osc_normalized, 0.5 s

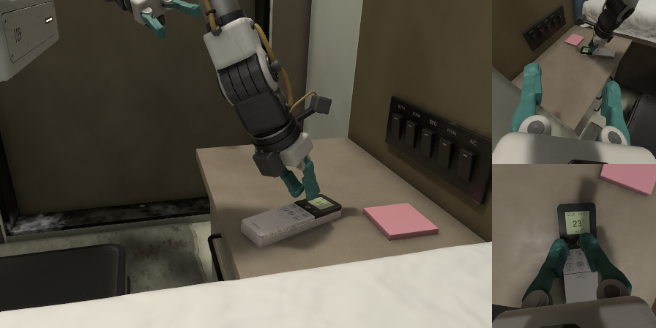R 511 -119 48, 46 2 -89, 47 -85 23, 14. L 364 177 266, 58 -75 -33, -81 -46 -37, 72. Camera 288 -645 334, 23 89 -40, 97 -24 1

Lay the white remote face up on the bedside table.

[-0.165, -0.118, 0.019, 0.311, 0.092, -0.231, -1.00, 0.000, 0.000, 0.000, 0.000, 0.000, 0.000, -1.00]
